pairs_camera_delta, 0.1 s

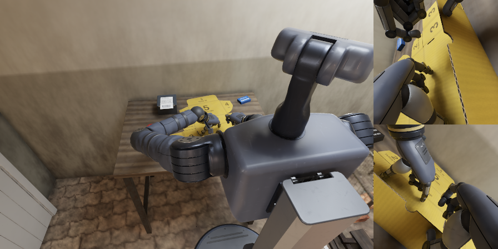R 235 18 1141, -8 53 84, -44 -78 45, 30, tips 18 15 107, 16 77 108, 6 44 74, -10 40 66, -22 39 60. L 135 32 1209, -6 57 82, -87 37 -32, 73, tips 14 14 122, 14 -105 124, 6 -44 74, -10 -40 66, -22 -39 60. Base. Camera 873, -4 -72 -69

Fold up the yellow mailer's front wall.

R: position x=+6 y=-8 z=+31 rotation rx=-2.7 ry=+0.9 rz=-0.8 grip=-3 thumb thumb_x=-2 thumb_y=+2 thumb_z=-1 index index_x=+0 index_y=+0 index_z=+0 middle middle_x=+0 middle_y=+0 middle_z=-1 ring ring_x=+0 ring_y=+0 ring_z=+0 little little_x=+0 little_y=+0 little_z=+0 | L: position x=-3 y=+21 z=+13 rotation rx=-1.5 ry=+0.0 rz=+0.3 grip=-15 thumb thumb_x=+10 thumb_y=-14 thumb_z=+4 index index_x=+6 index_y=+13 index_z=+4 middle middle_x=+0 middle_y=+0 middle_z=+1 ring ring_x=+0 ring_y=+0 ring_z=+0 little little_x=+0 little_y=+0 little_z=+0 | base forward=+0 left=+0 turn_left=+0.0
